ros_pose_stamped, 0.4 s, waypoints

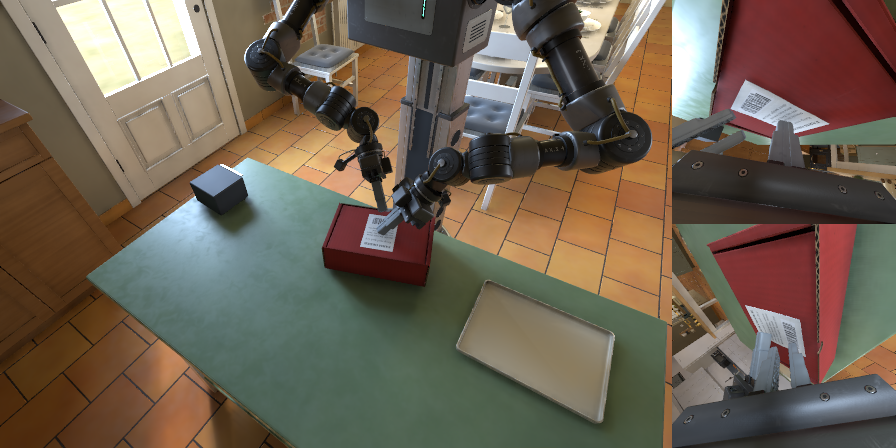R 434 211 914, 39 65 -66, -63 -34 -70, 14. L 481 252 901, 53 -40 -75, 60 80 0, 0. Camera 945 596 1509, -47 -52 -71, -70 72 -6
right_pose: {position: {x: 0.4341, y: 0.2105, z: 0.9144}, orientation: {x: -0.817, y: 0.401, z: -0.035, w: 0.413}}
right_gripper: {position: 0.0141}
left_pose: {position: {x: 0.4809, y: 0.2516, z: 0.9014}, orientation: {x: 0.298, y: 0.886, z: -0.115, w: 0.337}}
left_gripper: {position: 0.0000}

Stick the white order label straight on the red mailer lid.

right_pose: {position: {x: 0.4474, y: 0.2193, z: 0.8947}, orientation: {x: -0.825, y: 0.417, z: -0.020, w: 0.381}}
left_pose: {position: {x: 0.5044, y: 0.2644, z: 0.8926}, orientation: {x: 0.298, y: 0.886, z: -0.115, w: 0.336}}
